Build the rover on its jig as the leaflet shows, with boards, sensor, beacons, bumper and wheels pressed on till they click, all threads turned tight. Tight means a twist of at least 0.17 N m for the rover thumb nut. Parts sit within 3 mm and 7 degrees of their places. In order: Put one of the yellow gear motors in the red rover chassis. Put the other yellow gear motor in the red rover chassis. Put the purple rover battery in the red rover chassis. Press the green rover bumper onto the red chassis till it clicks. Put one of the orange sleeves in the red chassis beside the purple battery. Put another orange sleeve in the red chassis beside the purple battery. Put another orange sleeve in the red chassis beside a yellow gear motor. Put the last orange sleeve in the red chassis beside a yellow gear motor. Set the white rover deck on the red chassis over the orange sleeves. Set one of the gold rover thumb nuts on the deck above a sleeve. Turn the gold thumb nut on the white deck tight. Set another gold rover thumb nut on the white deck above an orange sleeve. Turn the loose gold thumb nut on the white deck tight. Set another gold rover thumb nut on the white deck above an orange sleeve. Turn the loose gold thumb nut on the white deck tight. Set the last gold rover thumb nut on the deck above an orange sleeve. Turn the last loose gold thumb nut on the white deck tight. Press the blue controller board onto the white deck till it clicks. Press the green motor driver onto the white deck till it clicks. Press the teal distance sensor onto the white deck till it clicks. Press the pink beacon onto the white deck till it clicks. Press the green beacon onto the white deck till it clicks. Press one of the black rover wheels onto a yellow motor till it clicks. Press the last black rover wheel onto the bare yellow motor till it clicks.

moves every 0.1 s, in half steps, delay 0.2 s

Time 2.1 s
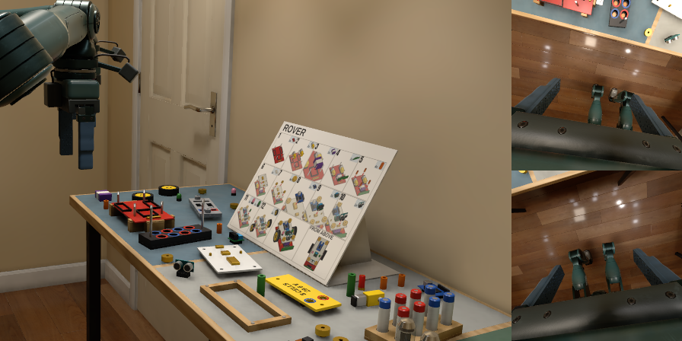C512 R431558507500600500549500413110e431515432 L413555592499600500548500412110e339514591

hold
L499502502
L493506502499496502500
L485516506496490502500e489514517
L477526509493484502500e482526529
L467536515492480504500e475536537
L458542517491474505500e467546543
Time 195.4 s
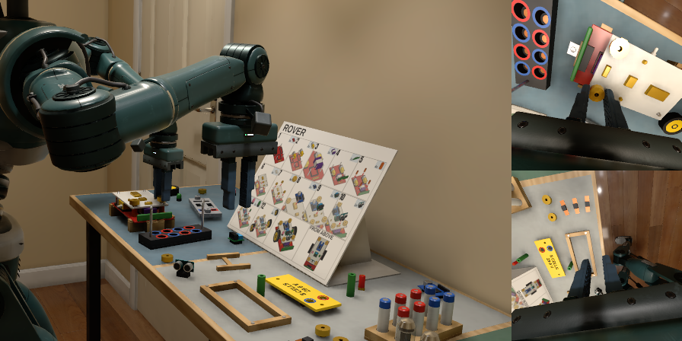C512 R497571496500600500417500444020e452534438 L449606639499600501446499584023e397524684

L500500500499620502500
L499500502499620502500e500492500
L499500502500620500500
L500500500500622500500e500494500
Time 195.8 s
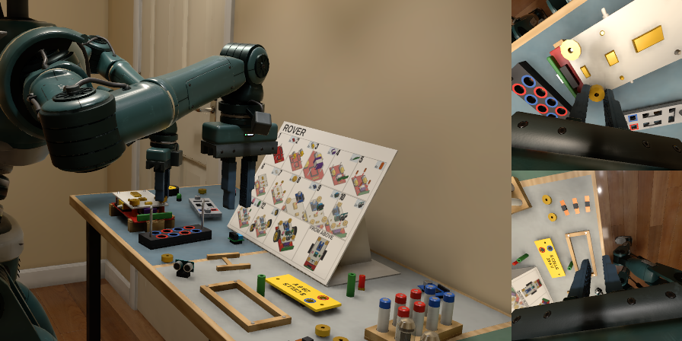C512 R497571496500600500417500444020e452534438 L449606639499600501532500595023e397522683

L500500500499622502500
L500500500499620502500e505492497
L500500500499620502500
L500500500499622502500
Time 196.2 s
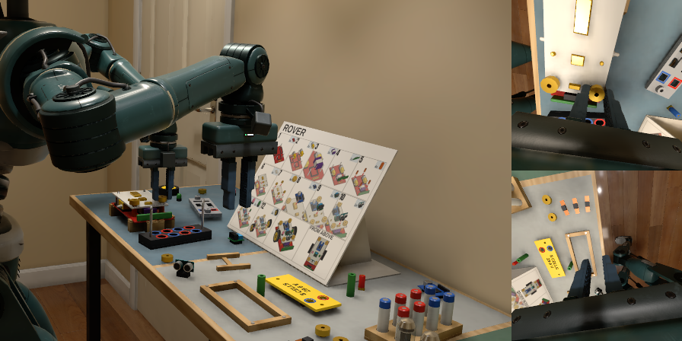C512 R497571496500600500417500444020e452534438 L449606639499600501594500534023e397521683

L500500500499620502500e505496497
L500502500499620502500
L500502500500622500500
L500502500500622500500e505494497
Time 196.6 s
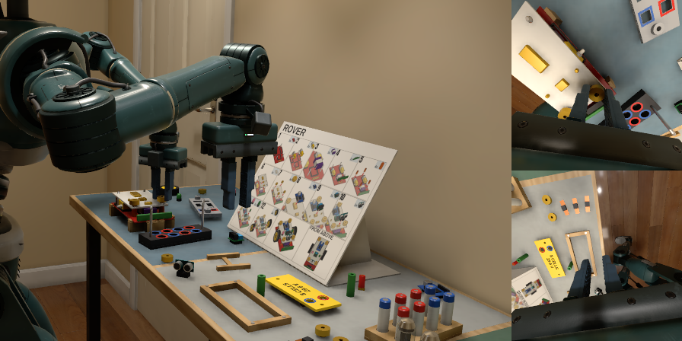C512 R497571496500600500417500444020e452534438 L450606639499600500586501448023e398520683

L501502498500622500500
L501502498500620500500
L501502498500620500500
L501502498500604500510e504494498
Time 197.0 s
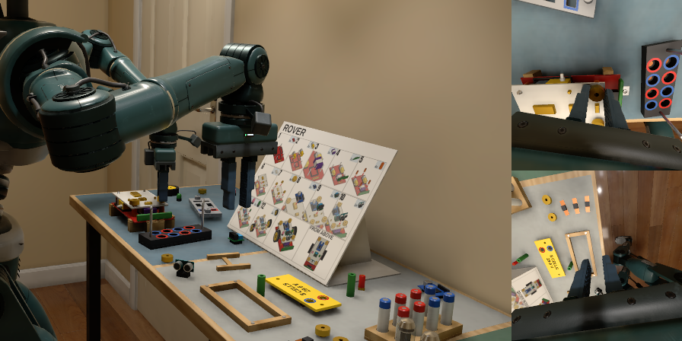C512 R497571495500600500417500444020e452534438 L450607639499600500513500401023e398519683

L500502500500522500507
L502500501502432501500
L499500502500388500500
L499500502500380500500e496502502
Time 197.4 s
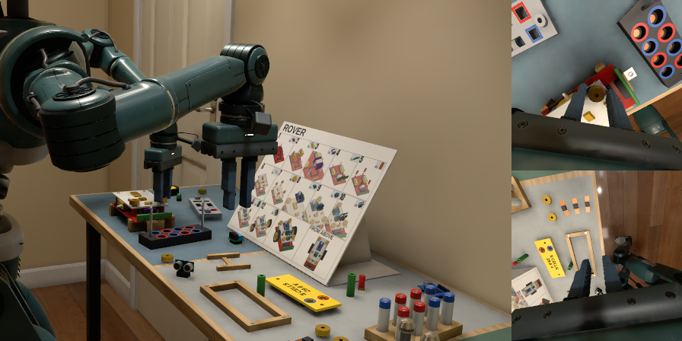C512 R497571495500600500417500444020e452534438 L450607639499600500473500404030e399519682

L499498502500378500500
L502498501500378500500
L500500500500378500500e500502500
L500500500500380500500
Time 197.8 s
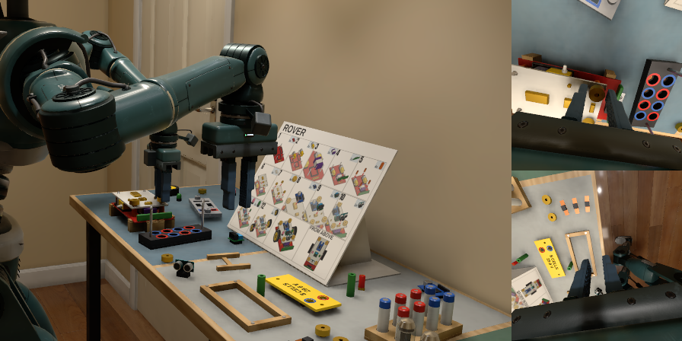C512 R497571495500600500417500444020e452534438 L450607639499600500558501418030e398520683

L500500500500380500500
L497500500500378500500
L498500499502380501500e499502502
L500500500502380501500
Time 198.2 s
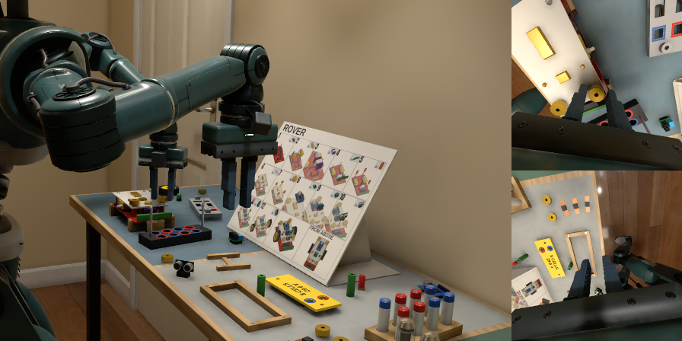C512 R497571495500600500417500444020e452534438 L449607639499600500600501494030e398521683

L500500500500378500500
L500500500501378498500e500502500
L498500499500380500500
L500500497500380500500
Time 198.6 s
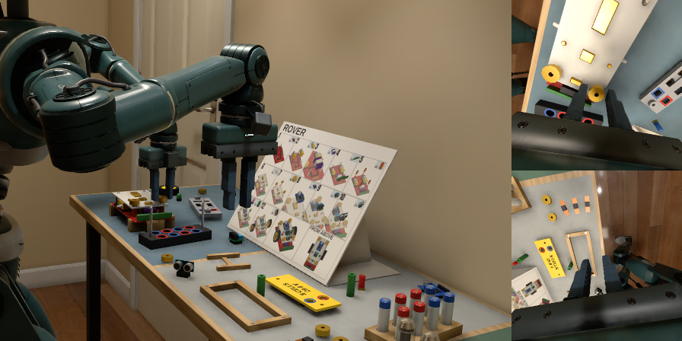C512 R497571495500600500417500444020e452534438 L449607639499600500567501574030e397522683

L500500500500378500500e501506498
L500500500500378500500
L501500498500380500500
L501500498500380500500e500504500
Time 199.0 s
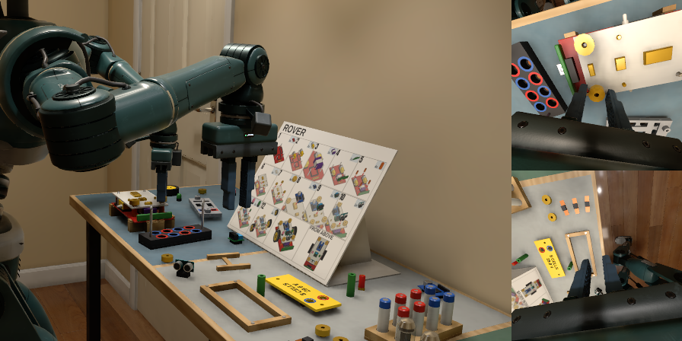C512 R497571495500600500417500444020e452534438 L449607639499600500484500599030e397523683

L500500500502380501500
L500500500502380501500
L502500501500378500500e500500500
L502500501500386500500
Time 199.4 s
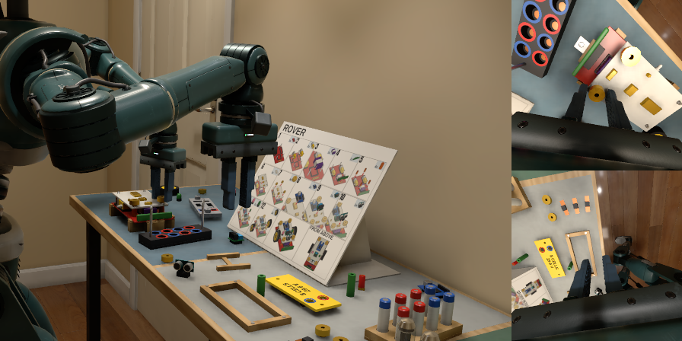C512 R497571495500600500417500444020e452534438 L449607639499600500413499549030e397524684

L501498498500428500500
L498500499500474500500
L500500500
hold
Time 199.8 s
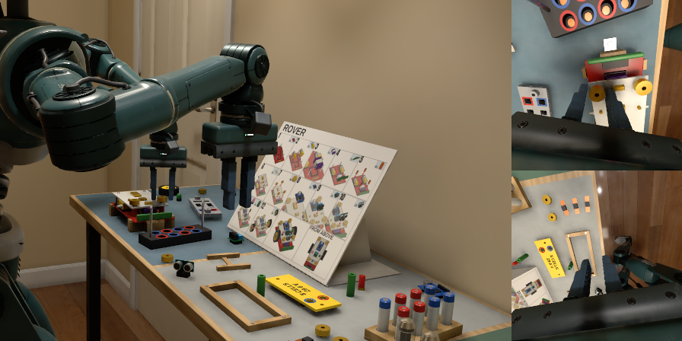C512 R497571495500600500417500444020e452534438 L450606638499600500401499486030e397524684

L500500500500510500483
L500500500500550500500
L500500500500594500500
L500500500500616500500e504490498
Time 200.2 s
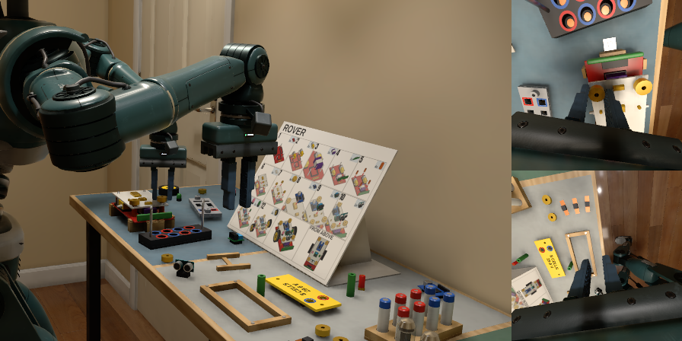C512 R497571495500600500417500444020e452534438 L450606639499600500400499493024e396524684

L500500500500620500500
L500500500500622500500
L500500500500622500500
L500500500500622500500e500496500
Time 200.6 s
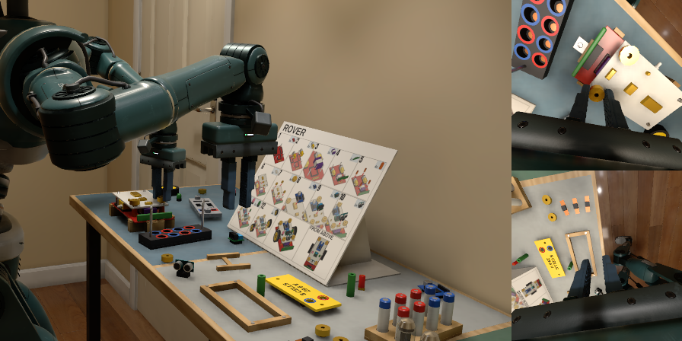C512 R497571495500600500417500444020e452534438 L449606639499600500428499569024e397523683

L500500500500620500500
L500500500500620500500e500492500
L500502500500622500500
L500502500499622502500e504492498
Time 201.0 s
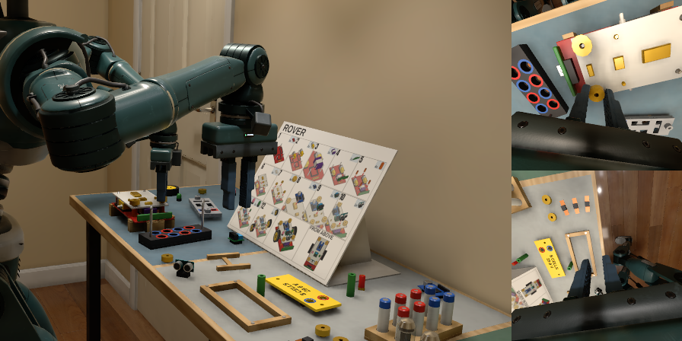C512 R497571496500600500417500444020e452534438 L449607639499600501510499600024e397523683

L500502500499620502500
L500502500499620502500
L500502500499622502500e500494500
L500502500499622502500
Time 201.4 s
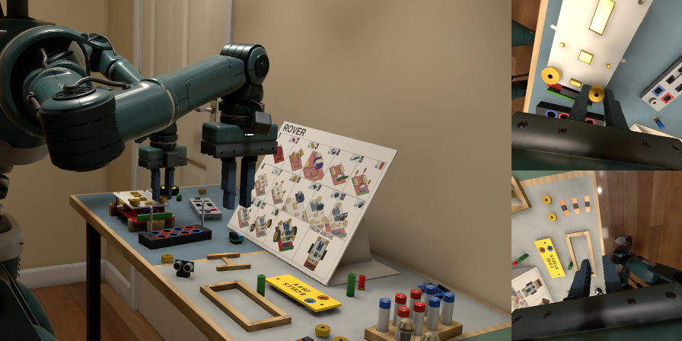C512 R497571495500600500417500444020e452534438 L449607639499600501584500555024e398521683

L500502500499620502500
L500502500499620502500e504494498
L500502500499622502500
L500502500500622500500
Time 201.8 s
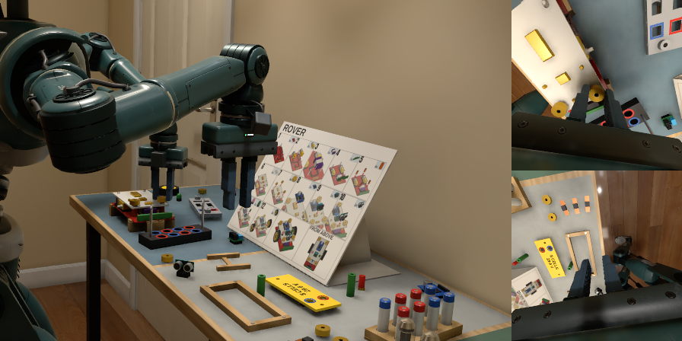C512 R497571496500600500417500444020e452535438 L450607639499600500595501469024e398521683

L500502500500620500500e505494497
L500502500500620500500
L500502500500622500500
L500502500500622500500
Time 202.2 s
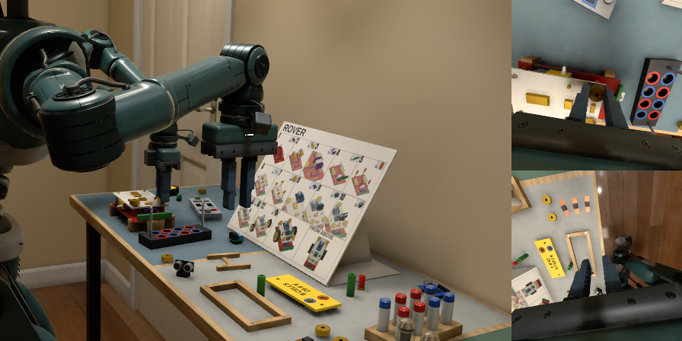C512 R497571495500600500417500444020e452534438 L450607639499600500535500406024e398519683

L499502502500604500510e505496497
L499502502500520500507
L499502502500432500500
L500500500500388500500
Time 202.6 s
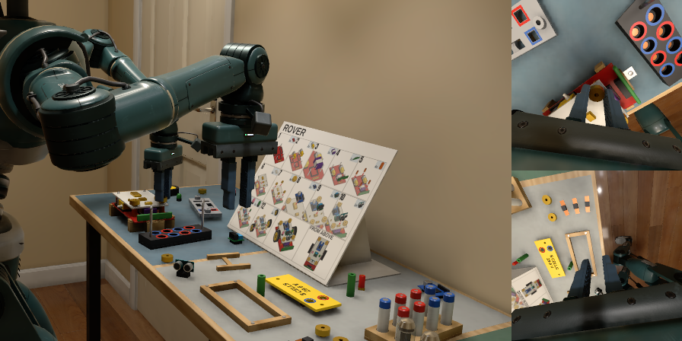C512 R497570495500600500417500444020e452534438 L450607639499600500460500408028e399519682

L502498501500380500500e501500498
L500500503500380500500
L499500502500380500500
L498500499500378500500
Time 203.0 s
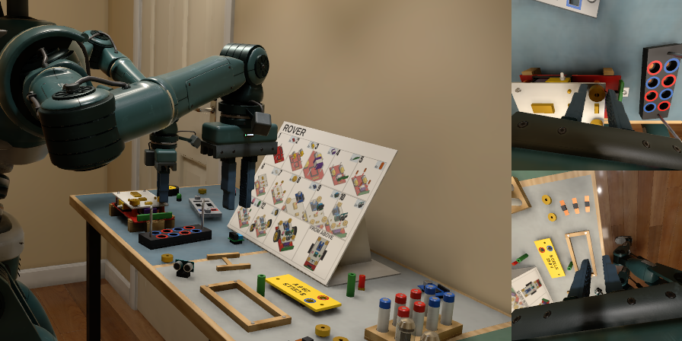C512 R497571495500600500417500444020e452534438 L450607639499600500538501407031e399519682

L500498500500378500500e501502498
L500500500500380500500
L500500500500380500500
L498500499500378500500e500502500
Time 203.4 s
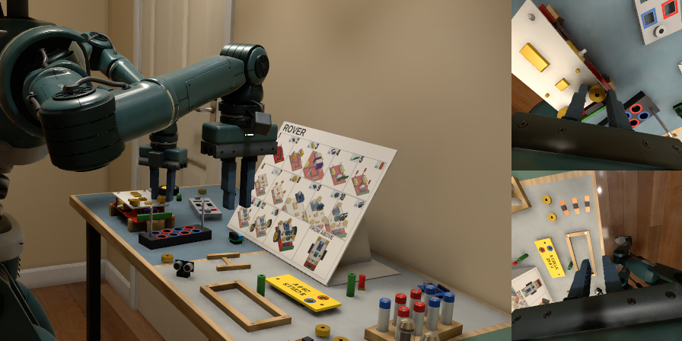C512 R497571496500600500417500444020e452534438 L450607639499600500596501472031e398520683

L500500500500378500500
L500500500500380500500
L498500499502380501500
L498500499502380501500e499502502
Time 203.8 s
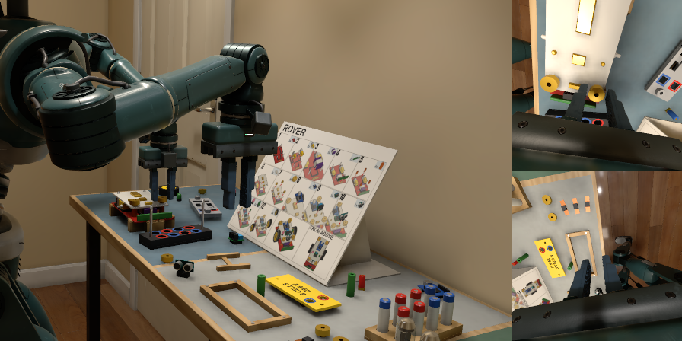C512 R497571495500600500417500444020e452534438 L449607639499600500582501558031e398521683

L500500500500378500500
L500500500500378500500
L501500498500380500500e500504500
L501500498500380500500
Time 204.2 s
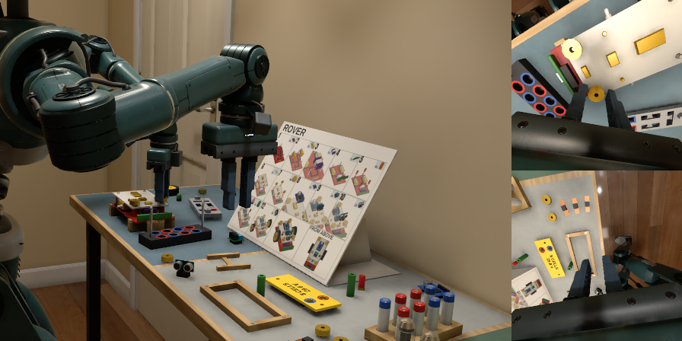C512 R497571495500600500417500444020e452534438 L449607639499600500506500600031e397522683

L500498500500380500500
L500500500502378501500e499504502
L500500500502378501500
L501500498500378500500e500504500
